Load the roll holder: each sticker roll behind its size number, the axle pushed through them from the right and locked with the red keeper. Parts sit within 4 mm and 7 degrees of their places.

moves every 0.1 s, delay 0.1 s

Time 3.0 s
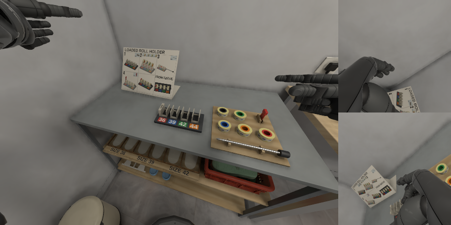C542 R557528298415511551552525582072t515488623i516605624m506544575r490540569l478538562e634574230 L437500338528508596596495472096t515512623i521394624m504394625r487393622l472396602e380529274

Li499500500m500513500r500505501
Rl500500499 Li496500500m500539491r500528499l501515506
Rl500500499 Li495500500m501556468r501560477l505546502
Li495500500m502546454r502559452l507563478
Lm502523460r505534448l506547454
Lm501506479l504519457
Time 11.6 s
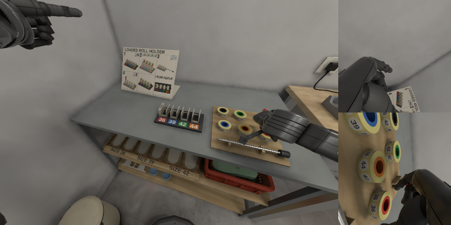C542 R604602327565576503496500600048t515504624i516590625m506544574r490540566l478539560e630564246 L437500338528508596596495472072t515512623i515395624m506456575r490460566l479461560e380529274

R500513499
R500506499
hold
hold
R500499499
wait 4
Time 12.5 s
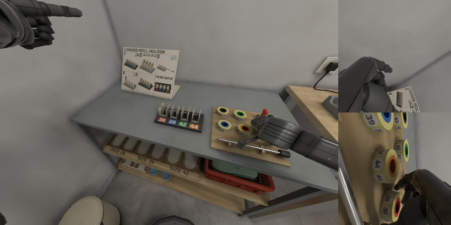C542 R604606327565576503496500600048t515504624i516590625m506544574r490540566l478539560e630565246 L437500338528508596596495472072t515512623i515395624m506456575r490460566l479461560e380529274

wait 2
Rt500501500i500498500
Rt500507500i500492500
Rt500512500i500488500
Rt500511500i500488500
Rt499509500i499495500
Rt500501500i500498500
Rt501507499i501491499m500500498r500500498l501500498
Rt501513498i501484498m500500497r500500497
Rt501516498i501482498m500500497l501500497
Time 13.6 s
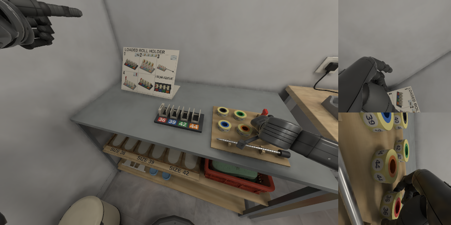C542 R604606327565576503496500600034t515512624i515580625m506544573r490540565l479539559e630565246 L437500338528508596596495472072t515512623i515395624m506456575r490460566l479461560e380529274

R500495499t501519497i502481497m500500497r500500497
R499489499500500501500m500500497r500500497l501500497
R494480501501500503500i502482497m500500497r500500497
R488472503501500506500m500500497r500500497l500500498
R479468507502501511500m500500497r500501497l500500498
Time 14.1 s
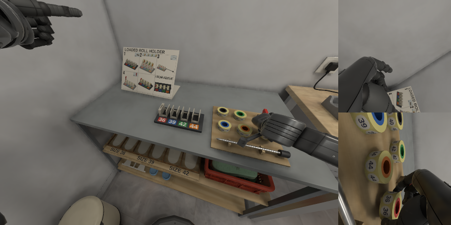C542 R602600327562578503496499600033t516513624i516579626m506544568r490540561l479539555e630562247 L437500338528508596596495472072t515512623i515395624m506456575r490460566l479461560e380529274

R472468510503502514500
R465472513504502517500m500500497r500501498l500501498
R461478515504501518500
R459482515505501519500
R458484515505502519500t500518498m500501498r500501499l500501499
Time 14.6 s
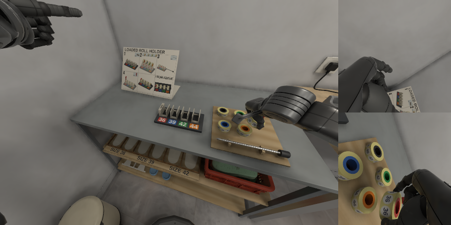C542 R584587334538592507500493600033t516513624i516579626m506544564r490541558l479540552e624560257 L437500338528508596596495473072t515512623i515395624m506456575r490460566l479461560e380529274

R458487515504502519500
R457489516505502519500
R457491516505502519500r499501499l500501499
R458492516505501519500
R457493516505501519500
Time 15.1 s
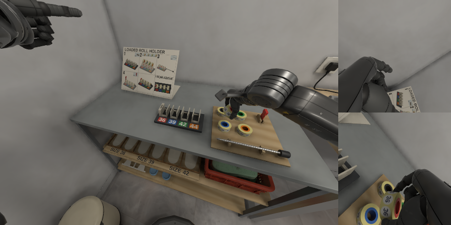C542 R559581343504599514508486599034t515513624i516579626m506545563r490542556l478542551e615562268 L437500338528508596596495473072t515512623i515395624m506456575r490460566l479461560e380529274

R457494515504502519500
R457494515505502519500
R457496516505501519500
R457498516505501519500t502519498r500501500
R457499516505502519500
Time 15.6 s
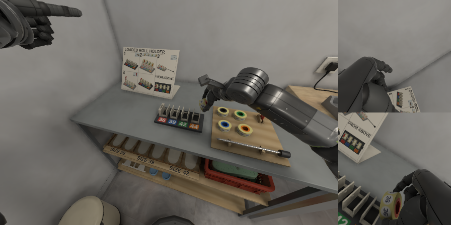C542 R534579353470593522516482597034t514513624i516579626m506545563r490542556l478542551e604569276 L437500338528508596596494473072t515512623i515395624m506456575r490460566l479461560e380529274

R456500515505502519500e473523512
R457501515505502519500
R457504515505502519500
R457506516505502518500
R461509514504501516500e476512507
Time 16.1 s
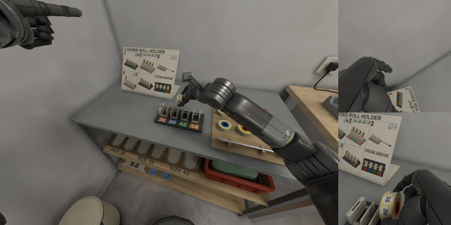C543 R510580362442575530526482595034t515513625i516579626m506545563r490543556l478542551e589581281 L437500337528508596596494472072t515512623i515395624m506456575r490460566l479461560e380529274

R466511512503501513500e478509505
R476510508502501508500
R485508504502501504500
R494504501
hold
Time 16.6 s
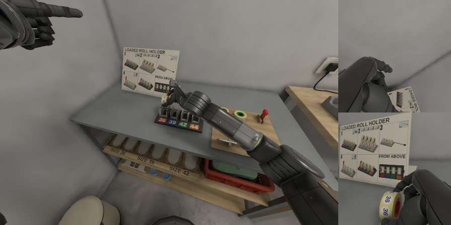C542 R495585367431563534530482594034t515513625i516579626m506545563r490543556l478542551e581585283 L437501338528508596596494472072t515512623i515395624m506456575r490460566l479461560e381529274

R501499499500500500500
hold
hold
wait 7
R502501499t503519497i501482497
R502504499
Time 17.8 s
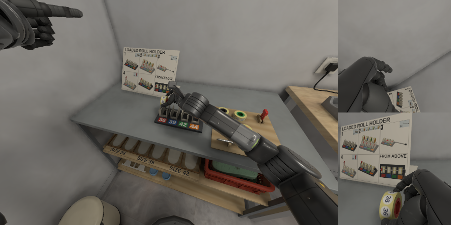C542 R495585367431563534530482594034t515513625i515579626m506545563r490543556l478542551e581585283 L437501338528508596596494472072t515512623i515395624m506456575r490460566l479461560e381529274

R501510498500501499500
R501514498500501498500
R500513498499501496500
R500511499498501493500e498490505
R499507499496502489500t500518497e497478510
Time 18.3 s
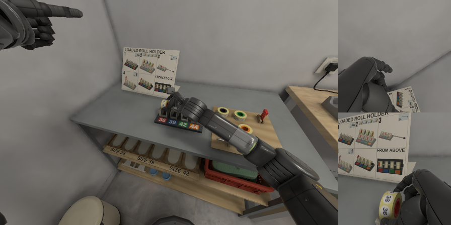C542 R495593367435568534530482594034t517513625i515579625m506545563r490543556l478542551e581586283 L437501338528508596596494472072t515512623i515395624m506456575r490460566l479461560e380529274

R499505499495503487500e494471513
R498504499495503486500e491469513
R499505500496503485500e487474511
R499504499496502486500e484480509
R499504499495502487500e484480508
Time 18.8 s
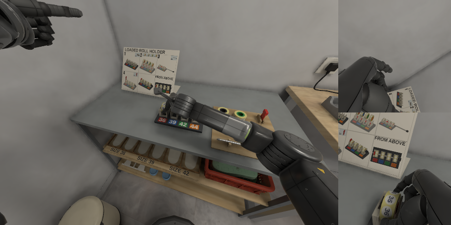C542 R495597367456585530530482594034t516513624i515579625m506545563r490543556l478542551e576572288 L437501338528508596596494473072t515512623i515395624m506456575r490460566l479461560e381529274

R499502499497502490500e488481507
R500501499498501494500
R501500499499501497500
Rt499518497
hold
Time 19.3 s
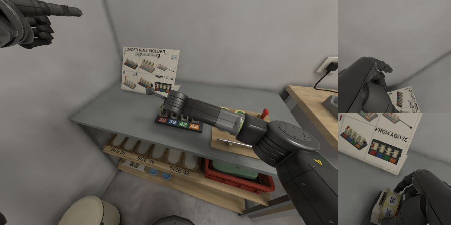C543 R495598367466590528531482594034t516513624i515579625m506545563r490543556l478542551e572567290 L437500337528508596596494472072t515512623i515395624m506456575r490460566l479461560e381529274

hold
hold
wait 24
Rt500515498i502485498
R501498499500500501500t500506500i501494500
Rt500499500i500501500
